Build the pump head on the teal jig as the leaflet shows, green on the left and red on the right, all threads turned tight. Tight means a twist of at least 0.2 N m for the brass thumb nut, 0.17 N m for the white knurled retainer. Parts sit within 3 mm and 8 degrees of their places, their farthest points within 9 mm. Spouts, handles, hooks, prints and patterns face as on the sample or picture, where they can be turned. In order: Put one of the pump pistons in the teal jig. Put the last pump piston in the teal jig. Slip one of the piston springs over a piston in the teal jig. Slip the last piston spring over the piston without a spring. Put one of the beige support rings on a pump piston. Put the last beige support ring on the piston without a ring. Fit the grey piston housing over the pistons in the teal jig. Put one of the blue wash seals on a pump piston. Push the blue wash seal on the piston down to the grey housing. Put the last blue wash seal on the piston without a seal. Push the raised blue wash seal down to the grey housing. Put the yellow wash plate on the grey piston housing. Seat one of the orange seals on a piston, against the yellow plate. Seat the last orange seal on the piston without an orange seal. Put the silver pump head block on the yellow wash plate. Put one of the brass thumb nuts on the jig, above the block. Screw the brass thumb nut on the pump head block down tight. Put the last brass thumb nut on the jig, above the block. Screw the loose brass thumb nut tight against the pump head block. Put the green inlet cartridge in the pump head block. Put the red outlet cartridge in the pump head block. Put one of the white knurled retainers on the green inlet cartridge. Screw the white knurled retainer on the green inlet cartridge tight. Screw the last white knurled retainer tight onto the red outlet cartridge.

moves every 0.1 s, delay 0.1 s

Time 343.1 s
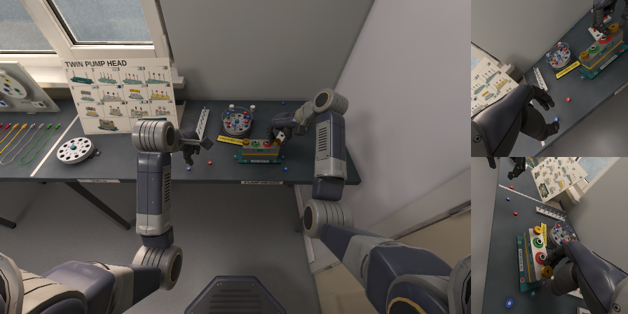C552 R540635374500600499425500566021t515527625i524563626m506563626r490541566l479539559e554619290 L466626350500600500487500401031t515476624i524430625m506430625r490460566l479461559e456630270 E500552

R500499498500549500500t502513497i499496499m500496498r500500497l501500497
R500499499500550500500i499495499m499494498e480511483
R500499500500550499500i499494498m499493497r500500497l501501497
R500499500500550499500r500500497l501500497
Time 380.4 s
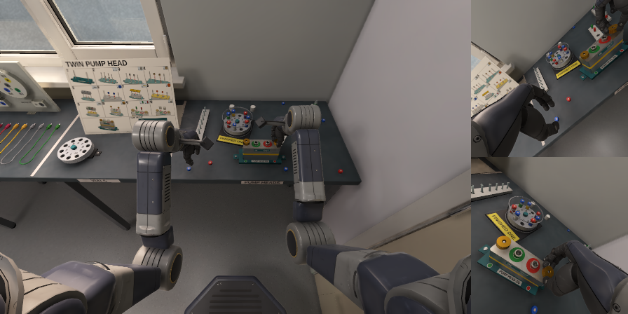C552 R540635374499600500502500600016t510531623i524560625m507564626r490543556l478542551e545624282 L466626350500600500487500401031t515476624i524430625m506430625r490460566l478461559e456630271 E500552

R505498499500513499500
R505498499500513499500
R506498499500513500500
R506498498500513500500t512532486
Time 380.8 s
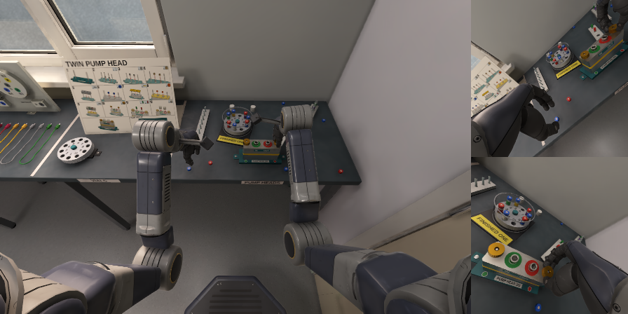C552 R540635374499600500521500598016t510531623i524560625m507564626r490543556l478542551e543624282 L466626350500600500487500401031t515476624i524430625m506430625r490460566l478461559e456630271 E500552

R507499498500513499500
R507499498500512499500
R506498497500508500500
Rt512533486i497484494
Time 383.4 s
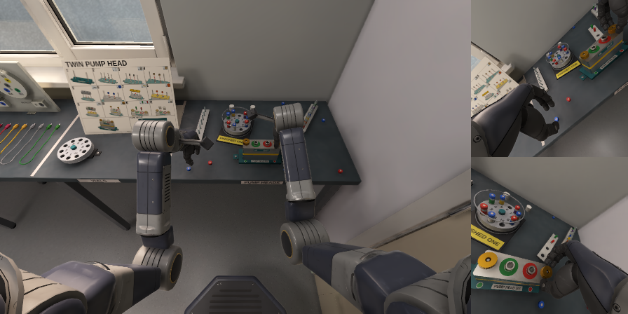C552 R540635374500600500525500597031t514524624i523569625m506570625r490540566l478540559e543624282 L466626350500600500487500401031t515476624i524430625m506430625r490460566l478461559e456630271 E500552

R501499499500454500500
R501498499500464500500
R500498499501483500500
hold
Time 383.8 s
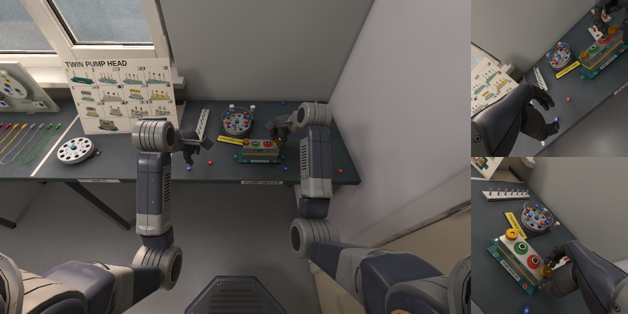C552 R540635374500600500470500595031t514524624i523569625m506570625r490540566l478540559e548623284 L466626350500600500487500401031t515476624i524430625m506430625r490460566l478461559e455630271 E500552

hold
R500499499500500500500
hold
hold
hold
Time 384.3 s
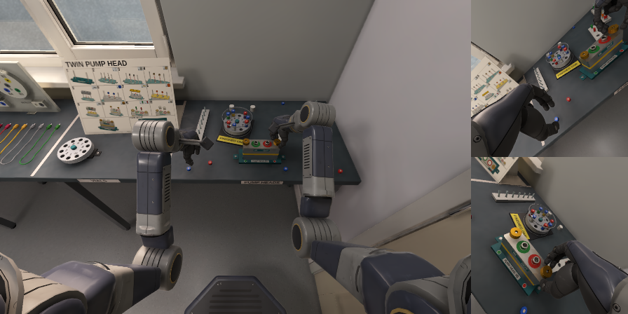C552 R540635374500600500468500595031t514524624i523569625m506570625r490540566l478540559e548623284 L466626350500600500487500401031t515476624i524430625m506430625r490460566l478461559e456630271 E500552

R499500499t501504500i500496500m500496500
R497500498i500495500m500495500
Rt500504500i500495500m500495500
Rt500504500i500495500m500495500
Ri500495500m500499500
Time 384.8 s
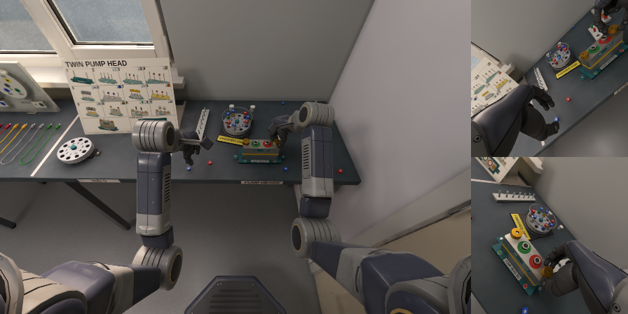C552 R539635374500600500468500595023t515527624i523564625m506565626r490540566l478540559e548623284 L466626350500600500487500401031t515476624i524430625m506430625r490460566l478461559e456630271 E500552

Rt500499500i500495500
Rt501507498i500497499m500495498
R500500499t502520493i498491496m500488495r500501498l501500498
Rt503525491i498489495m500486494r500500497
Rr500500497l501500497
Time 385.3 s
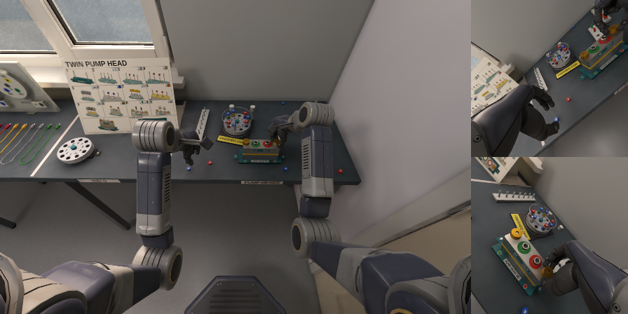C552 R539635374500600500468500595018t515529624i524561625m506563625r490540565l479540558e548623284 L466626350500600500487500401031t515476624i524430625m506430625r490460566l478461559e456630271 E500552

Rr500500497
Rt501523492r500500497l501500498
Rr500500497l500500498
hold
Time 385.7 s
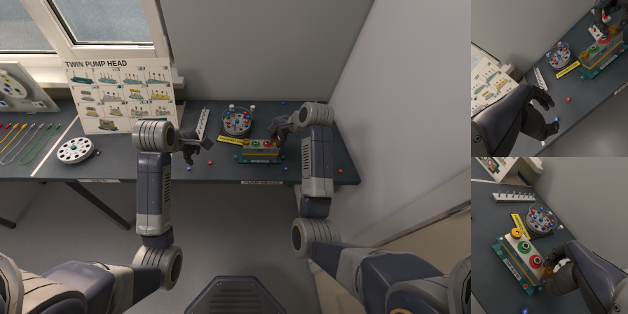C552 R539635374500600500469500595017t516530624i524560625m507563625r490540561l479540556e548623284 L466626350500600500487500401031t515476624i524430625m506430625r490460566l478461559e456630271 E500552

Rr500500497l500500498
R500499499500505500500
R500499499500509500500i498490497r500501498l500501498
R500499499500511500500
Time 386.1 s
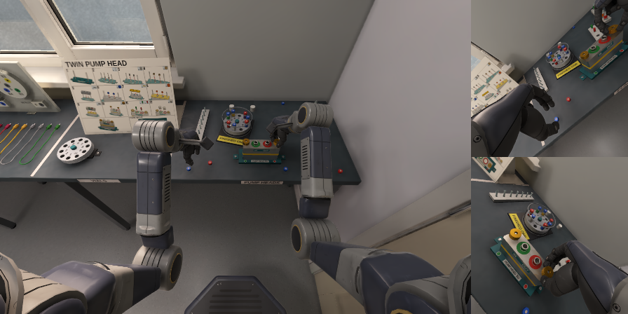C552 R539635374500600500475500597017t515530624i524560625m507564625r491540558l479540553e547623283 L466626350500600500487500401031t515476624i524430625m506430625r490460566l478461559e456630271 E500552

R500499499500512500500
R500499499500512500500r499501499l500501499
R501499500500512500500t504525491m498486494
R502499500500511500500t505528489i498489496m498484493r499501499l500501499
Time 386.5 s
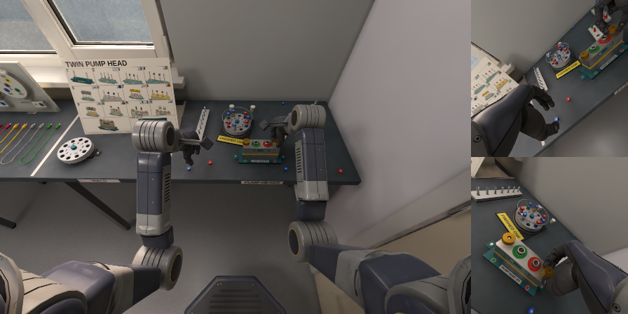C552 R539635374500600500492500600016t512530624i524559625m507564625r490541557l478541552e546624282 L466626350500600500487500401031t515476624i524430625m506430625r490460566l478461559e456630271 E500552

R502499500500511500500t507531487i498488495m499482492r500501499
R503499500500512500500t508533486i498488495m499481491r500502499
R504499499500513500500
R505499499500513500500t509533486
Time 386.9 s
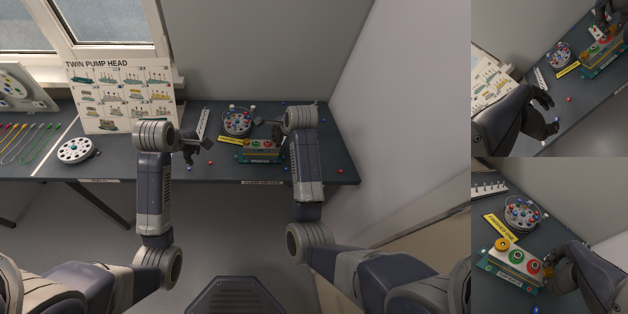C552 R539635374499600500509500600015t511531623i524558624m505564625r490543556l478542551e544624282 L466626350500600500487500401031t515476624i524430625m506430625r490460566l478461559e456630271 E500552

R506499499500512500500
R506499499500512499500
R507499499500513499500
R508499499500513500500t511531486i496488495
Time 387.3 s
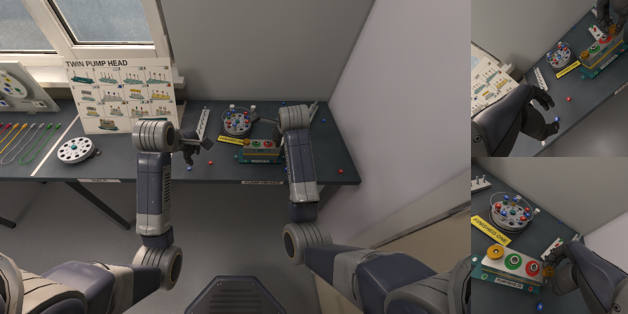C552 R540635374500600500525500597014t510532623i525558624m504564625r490543556l478542551e543624282 L466626350500600500487500401031t515476624i524430625m506430625r490460566l478461559e456630271 E500552

R508499498500512500500
R508499498500509500500t513531486
hold
hold
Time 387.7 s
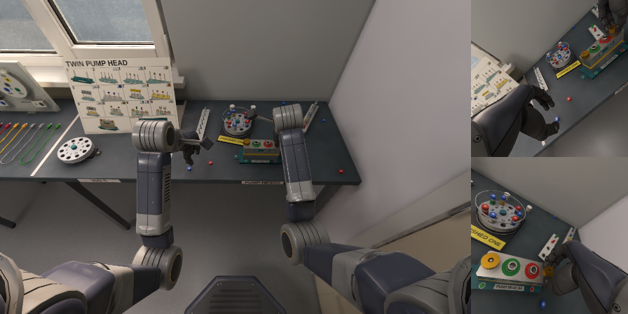C552 R540635374499600500535500594014t511532623i525558624m504564625r490543556l478542551e542623282 L466626350500600500487500401031t515476624i524430625m506430625r490460566l478461559e456630271 E500552

R506499499t511526490i497489496m501484493
R504499499t504510498i498496499m501494498
R504499499t499499500i500501500m500501500
Rt499498500i500502500m499502500
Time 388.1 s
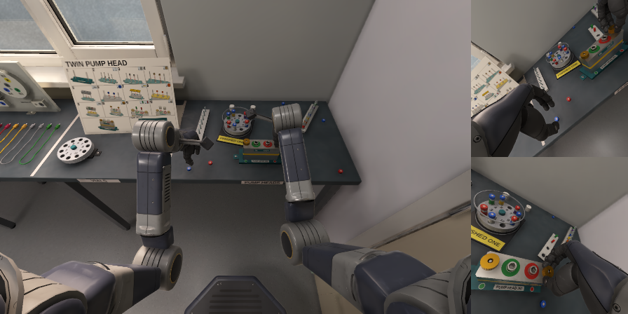C552 R539635374499600500536500593017t510531624i526559625m505566626r490543556l478542551e541623282 L466626350500600500487500401031t515476624i524430625m506430625r490460566l478461559e456630271 E500552

Rt500497500i500503500m499503500
Rt500497500i500503500m499504500
Rt502495500i500506500m501503500r500499502l500500502
Rt503496501i499507500m502501500r500498506l501498505
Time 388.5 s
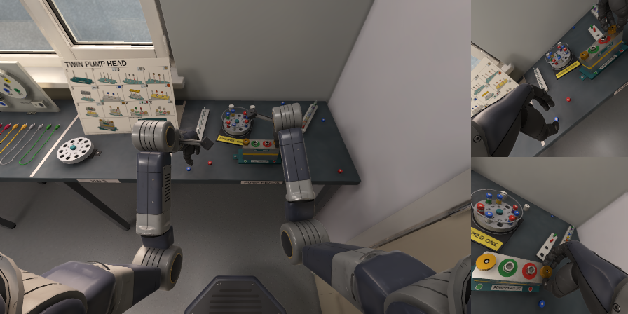C552 R540635374499600500537500593026t511526624i526565625m504569626r490543556l478542551e541623282 L466626350500600500487500401031t515476624i524430625m506430625r490460566l478461559e456630271 E500552

R499500499500497500500t503498501i498505500r500498504l500499503
R499500499500480500500t503500500i498502500r500497504l501498505
R500499499500463500500m501500500r500498504
R501499499500455500500t501500500
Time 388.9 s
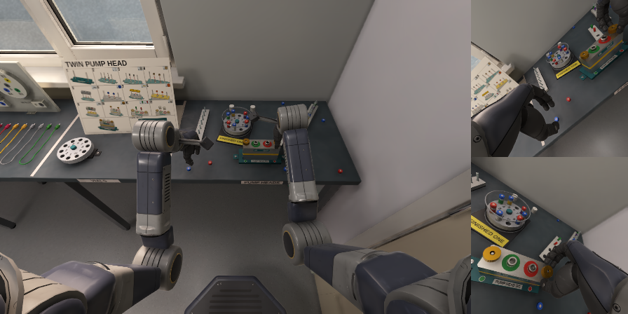C552 R540635374500600500509500600030t515525624i524569625m506569626r490539562l479539557e544624282 L466626350500600500487500401031t515476624i524430625m506430625r490460566l478461559e456630271 E500552

R501499499501457500500l500500502
R500499499501473500500r500501502
R500499499500490500500
hold
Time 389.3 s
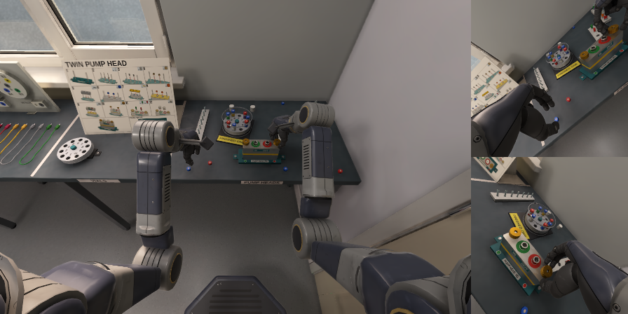C552 R540635374500600500468500595030t515524624i524569625m506569626r490540565l478539559e548623284 L466626350500600500487500401031t515476624i524430625m506430625r490460566l478461559e455630271 E500552

R500499499
Rt500504500i500497500m500495499
R499499499t500505500i500496500m500494499
R498499499t500505500i500496500
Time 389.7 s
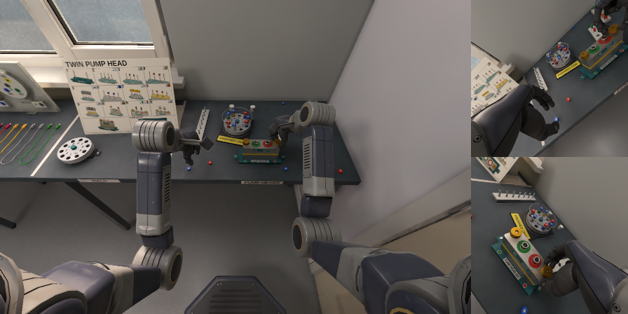C552 R540635374500600500468500595026t515526624i524568625m506567625r490540566l478539559e548623284 L466626350500600500487500401031t515476624i524430625m506430625r490460566l478461559e456630271 E500552

Rt500505500i500496500m500495500
Rt501500500i500496500m500501500
Ri500496500
R499499499i500495500
